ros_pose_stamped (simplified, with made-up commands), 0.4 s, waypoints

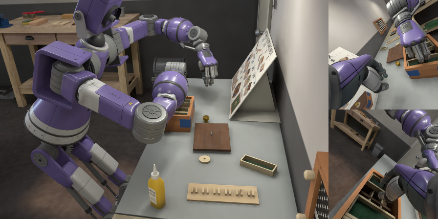R 363 128 927, 0 10 -99, -5 99 10, 12, tips 15 34 124, 24 60 125, 7 61 125, -10 41 63. L 477 239 973, 8 -15 -99, -49 85 -17, 14, tips 15 -32 125, 24 -61 125, 7 -61 125, -10 -40 66. Base. Camera 587 -1032 1507, -21 86 -46, 98 21 -6
right_pose: {position: {x: 0.3633, y: 0.1279, z: 0.9266}, orientation: {x: -0.027, y: 0.998, z: 0.052, w: 0.000}}
right_gripper: {position: 0.0117}
right_thumb: {thumb_x: 0.0151, thumb_y: 0.0337, thumb_z: 0.1242}
right_index: {index_x: 0.0241, index_y: 0.0602, index_z: 0.1252}
right_middle: {middle_x: 0.0065, middle_y: 0.0606, middle_z: 0.1254}
right_ring: {ring_x: -0.0099, ring_y: 0.0412, ring_z: 0.0629}
left_pose: {position: {x: 0.4771, y: 0.2389, z: 0.9730}, orientation: {x: -0.257, y: 0.963, z: -0.083, w: 0.020}}
left_gripper: {position: 0.0140}
left_thumb: {thumb_x: 0.0148, thumb_y: -0.0325, thumb_z: 0.1246}
left_index: {index_x: 0.0243, index_y: -0.0615, index_z: 0.1251}
left_middle: {middle_x: 0.0069, middle_y: -0.0614, middle_z: 0.1250}
left_ring: {ring_x: -0.0098, ring_y: -0.0401, ring_z: 0.0661}
base: {forward: 0.0000, left: 0.0000, turn_left: 0.000}

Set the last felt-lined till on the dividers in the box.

right_pose: {position: {x: 0.3935, y: 0.0915, z: 0.9680}, orientation: {x: 0.000, y: 0.999, z: 0.049, w: -0.002}}
right_gripper: {position: 0.0139}
right_thumb: {thumb_x: 0.0151, thumb_y: 0.0331, thumb_z: 0.1242}
right_index: {index_x: 0.0242, index_y: 0.0601, index_z: 0.1253}
right_middle: {middle_x: 0.0066, middle_y: 0.0615, middle_z: 0.1253}
right_ring: {ring_x: -0.0099, ring_y: 0.0401, ring_z: 0.0658}
left_pose: {position: {x: 0.4767, y: 0.2388, z: 0.9728}, orientation: {x: -0.257, y: 0.963, z: -0.083, w: 0.020}}
left_middle: {middle_x: 0.0068, middle_y: -0.0615, middle_z: 0.1250}
left_ring: {ring_x: -0.0098, ring_y: -0.0401, ring_z: 0.0662}
